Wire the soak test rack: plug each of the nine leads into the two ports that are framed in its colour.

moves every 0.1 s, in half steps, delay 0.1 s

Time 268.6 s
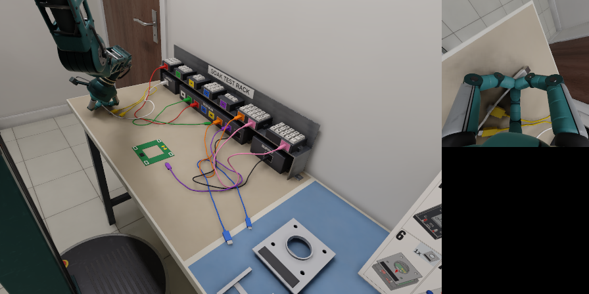C536 R395631487465581547546471584001t500490636i506503635m491505636e423556413

R501484501
hold
R500498500
hold
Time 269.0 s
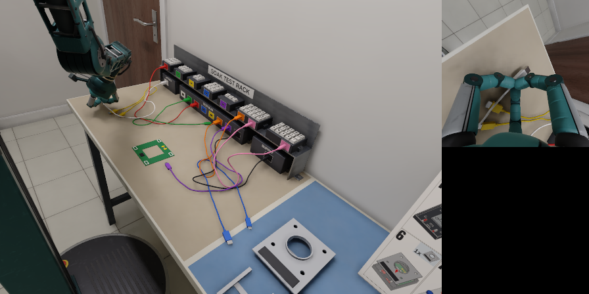C536 R395628487465581547546471584001t500490636i505503635m491505636e423556412

hold
R517480491499514501500
R535460484497528500500
R550444474496538499500t500506496i494497496m508495494
R563432469494546497500t500507496i493496495m509495493
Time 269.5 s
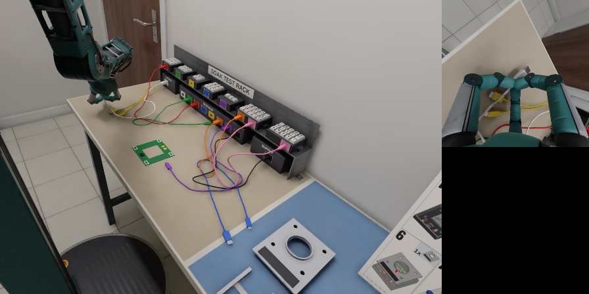C536 R401623485472582550557472577001t500490636i505503635m491505636e424558406

R567428468494552497500t500508495i493496494m510494492
R570432470494552497500i492495494
R579448476496554499500
R590466481497556500500
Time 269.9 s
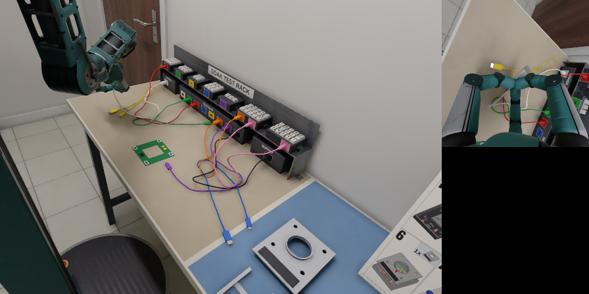C536 R416608478493584553581474552000t500491636i505503635m491505636e424560393

R597484488499556499500
R602498492499556499500
R605504495501556499500
R603506499501554499500i493496494m510494493
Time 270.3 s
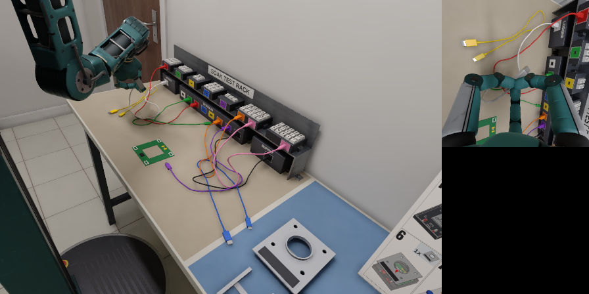C536 R438605475515585550596474515000t500491636i505503635m491505636e424560388

R592516516499554499500i492495493m511494491
R579528537499554499500
R554544560500546497500t500508494
R529554580501536499500
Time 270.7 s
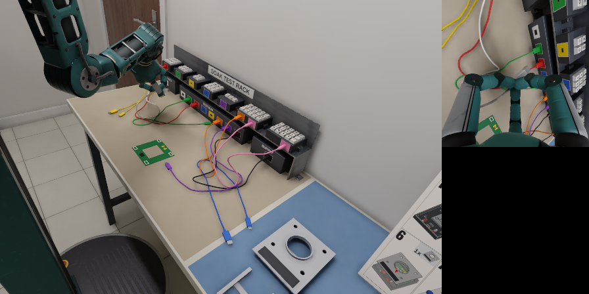C536 R458610480534585540594474476000t500491636i505503635m491505637e426560392

R513558587504528496500
R506560586510520490500
R499556574512510484500
R497546561514502483500
